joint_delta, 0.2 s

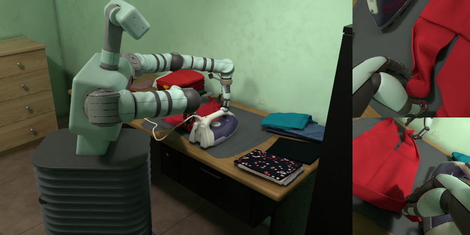R joints 103 -7 -91 77 -147 69 -103, 352 285 53, -16 14 -98, 86 50 -7, 0, tips 12 36 105, 19 44 106, 4 40 105. L joints 66 67 -59 42 127 -96 -47, 536 545 46, -26 42 -87, -37 79 50, 36, tips 12 -15 105, 18 -64 106, 3 -64 105. Torso joints 183. Camera 331 -1213 788, -2 91 -42, 100 2 -1

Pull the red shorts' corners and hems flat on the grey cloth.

Rt507544469i495468480m501488492 L498501502493501499492499t500500499i500500500m500500500
